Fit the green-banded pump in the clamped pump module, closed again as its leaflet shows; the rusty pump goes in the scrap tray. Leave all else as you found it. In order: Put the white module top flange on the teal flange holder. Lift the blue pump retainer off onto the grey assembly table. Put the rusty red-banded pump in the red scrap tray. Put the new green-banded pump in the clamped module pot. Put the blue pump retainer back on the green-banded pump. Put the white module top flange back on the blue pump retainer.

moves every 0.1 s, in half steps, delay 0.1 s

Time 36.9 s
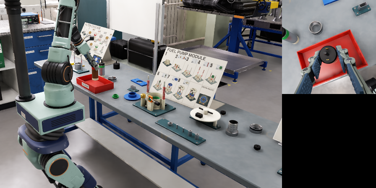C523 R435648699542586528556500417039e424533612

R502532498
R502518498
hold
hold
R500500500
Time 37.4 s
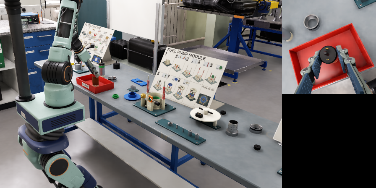C523 R436657698542586528556500417039e424536617

hold
R500502500500500500521
hold
hold
R500500500
R500496500
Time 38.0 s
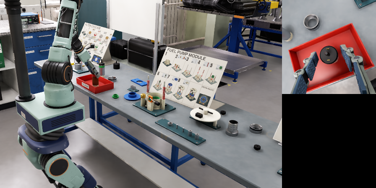C523 R436657698542586528556500417060e424536617

R500476500
R500450500
R500424502
R500412510500498500504
R499428543500492498500
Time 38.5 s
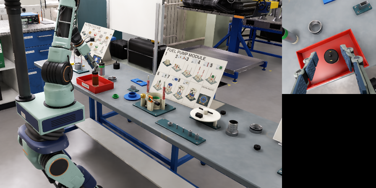C523 R435642699541586529556501417062e424531609

R501458579500484498506
R500484604500480498500
R501498611502478498504
R499504614502476498500
R501504609504476499500
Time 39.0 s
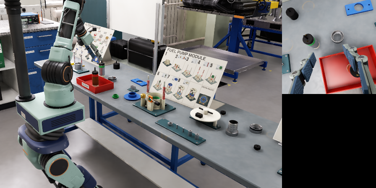C523 R435636726537586535570499429072e428540623

R499502587504480499500
R499502563504486499500
R499502541504492499500
R500502524502494500503
hold
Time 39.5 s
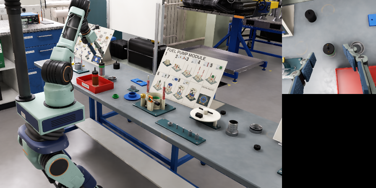C523 R435637742532585540578500438073e431549632

R498500502
hold
hold
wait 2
R505522505500500500495
R508544511500500500487
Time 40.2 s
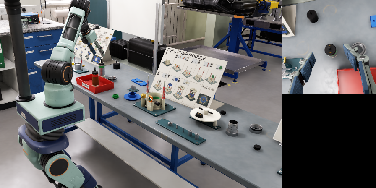C523 R435637742532585541578500438075e431549632

R513566516
R514574520502500500494
R513568518
R510550512
R507532507
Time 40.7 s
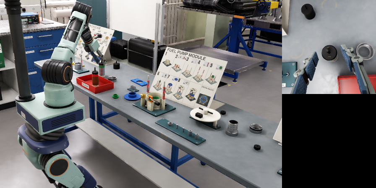C523 R438653746532585541578500438060e431557639

R505518503
R500508502500500500500
hold
hold
R500498500500500500460
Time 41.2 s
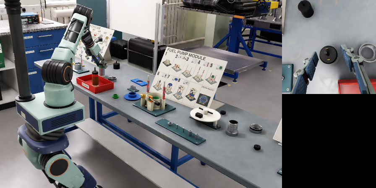C523 R439658747533585541578500438060e432559641

R500498500500500500460
R500500500500500500460
R500500500500500500460
R500500500500500500460
hold
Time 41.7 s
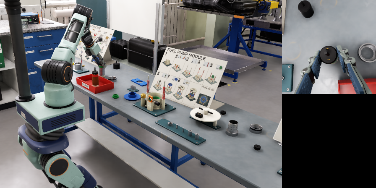C523 R440658747533585541578500438039e432559641

R500498500
R500480500
R500458500
R500444500
R500448498
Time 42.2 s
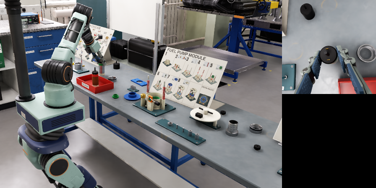C523 R439651747532585541578500438039e432557639

R500464498
R500476500
hold
hold
R500498500
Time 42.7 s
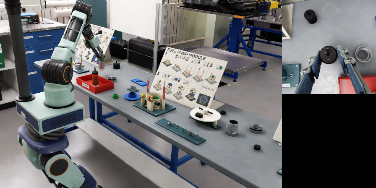C523 R439646747533585541578500438039e432555637

hold
R502494498
R503476495
R508452488
R513422482
R520404474500502500500e513464459
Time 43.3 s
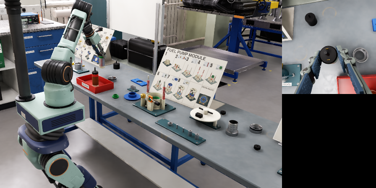C523 R441636745533585541578500438039e433550633

R528400463500508500500e513460455
R537406453500512500500
R545420442500518500500
R555434430500524500500
R561454420500530498500
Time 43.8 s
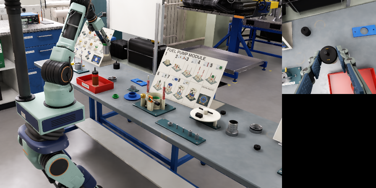C523 R452613731537585537569501428039e434539619

R567470415498536498500
R570486411498538500500
R570494411500538500500
R570498411500540500500
R568498411498540500500
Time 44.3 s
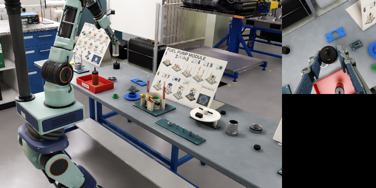C523 R471609707548585522541501409039e433531606

R568500411498538500500
R568498411500538498500
R566498411500538498500
R568498411498540500500
R568498413498540500500
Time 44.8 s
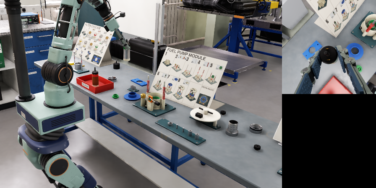C523 R487609685552585505509501400039e432528599

R568498413500538500500
R566498411500538500500
R566498409498538500500
R566500413498538498500
R566498413500538498500
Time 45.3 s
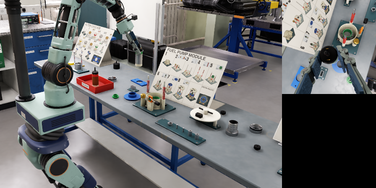C523 R508609658550585484469500405039e435527594

R568498411500538500500
R567498409500540500500
R566504413500540498500
R559514421500534498500
R541548444500524498500
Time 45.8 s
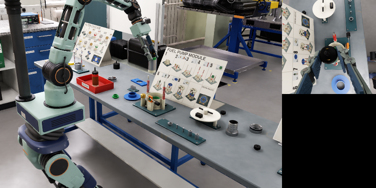C523 R526610635541585468437500422039e441529593

R522586472500512500500
R507604493
R500602500
R496580503
R496556503
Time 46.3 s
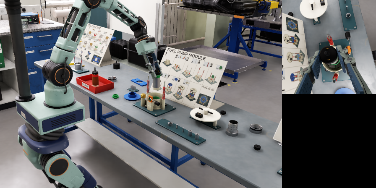C523 R529635631539585465433500426039e449534599

R498534502
R498518500
R498508500
hold
hold
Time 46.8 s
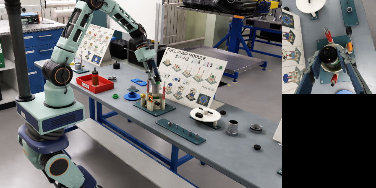C523 R529641631539585465433500426039e450535600

hold
R498510500
R498524500
R500532500
R500530500
R500530500
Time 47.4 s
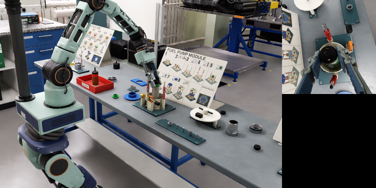C523 R529645631539585465433500426039e452536602

R498530500
R498522500
R500512500
R500506500
hold
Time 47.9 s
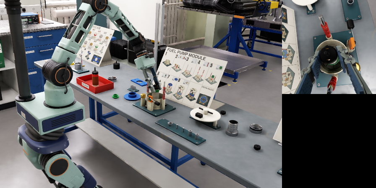C523 R529652631539585465433500426039e454539604

hold
R500502498500500500513
hold
hold
hold
R500488500
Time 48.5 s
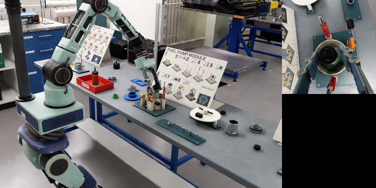C523 R528653631539585465433500426052e454539604

R500468500
R500440500
R500416500
R495406505500496500500
R486406511500490500500
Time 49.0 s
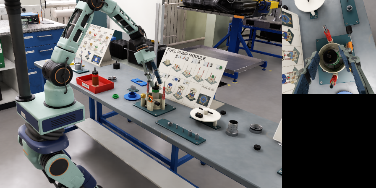C523 R528641631539585466433501426052e450535600

R473430519498480500505
R462464527498472500500
R455492532498466500508
R453502534500464500500
R451504535500464500503
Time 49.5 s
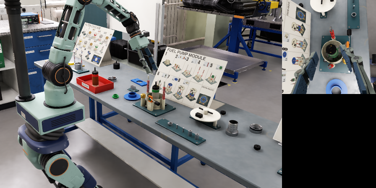C523 R520625637546585474450500413061e439528592

R449504535500464502500
R448508537500464502504
R446516538500464500500
R444530540500466500504
R438546543500466502500
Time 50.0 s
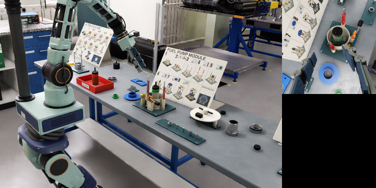C523 R505629648552585493486500401070e430525587

R440562543500474502500
R446574538500484500500
R458574530
R471558519
R484538511500500502503
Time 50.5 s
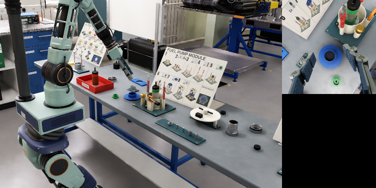C523 R491646657553585501503499400073e433527596

R489522506
R494510503
R498504500
hold
hold
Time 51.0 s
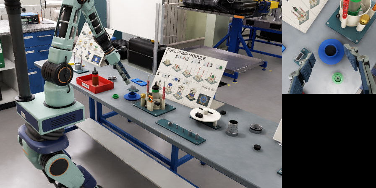C523 R489650659552585501503500400076e434528598

hold
hold
R506522501500500500497
R513544502500500500494
R519564503
R520574501
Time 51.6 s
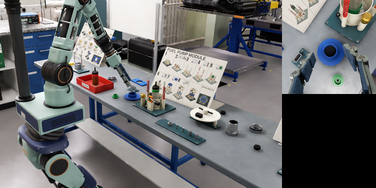C523 R490655659552585501503499400070e436530601

R518568501502498500500e533532541
R514552502
R508532501
R506518501
hold
